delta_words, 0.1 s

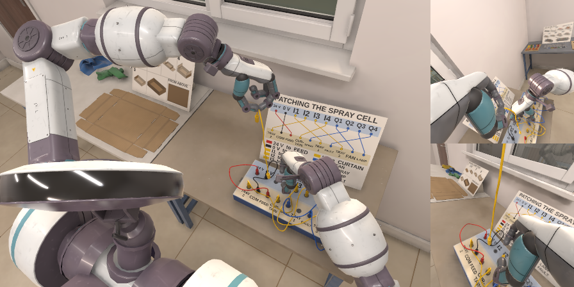R 112 899 525, -24 97 1, 5 1 100, 19, tips 25 30 133, 25 86 135, 8 54 93. L 39 585 566, 6 97 -23, -97 0 -26, 0, tips 24 -48 134, 28 -66 136, 9 -55 85. Base. Camera 1084, -11 78 62, 99 14 0

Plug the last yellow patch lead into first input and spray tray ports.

R open 1t500500500i500500500m499500500 L right 0t500496498i501504498m500500500 B500500500
